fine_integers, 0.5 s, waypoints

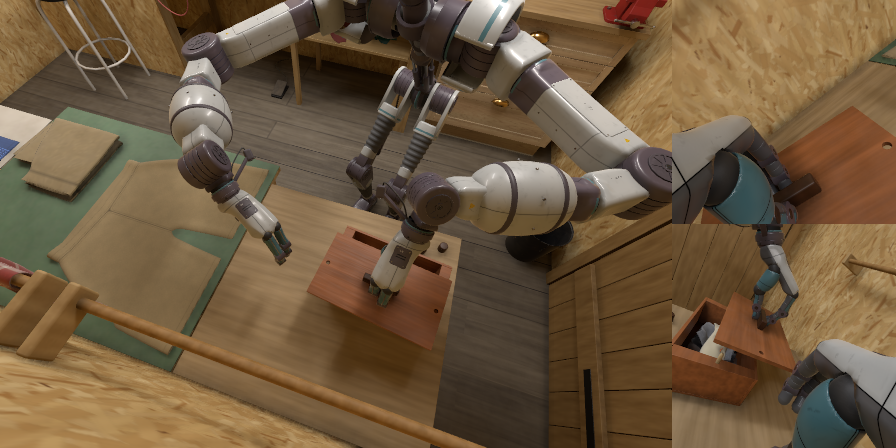R 784 42 958, 4 24 -97, 17 96 24, 52, tips 21 22 153, 30 94 155, 6 94 154. L 710 316 970, 0 0 -100, -98 -19 0, 10, tips 21 -43 153, 29 -73 154, 6 -74 154. Camera 974 356 1690, -40 -27 -88, -59 81 2
78396,4244,95815,2700,30888,3824,5179,2097,2191,15313,2956,9397,15474,574,9422,15445,70968,31602,97030,24232,-19948,15,969,2084,-4318,15266,2893,-7290,15444,604,-7364,15411

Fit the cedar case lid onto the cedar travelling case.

78409,4219,95900,2763,30851,3775,5160,2104,2170,15313,2955,9401,15471,576,9426,15441,66053,31026,96521,24395,-19749,-70,0,2512,-7595,13889,2890,-5049,14483,655,-6314,14925
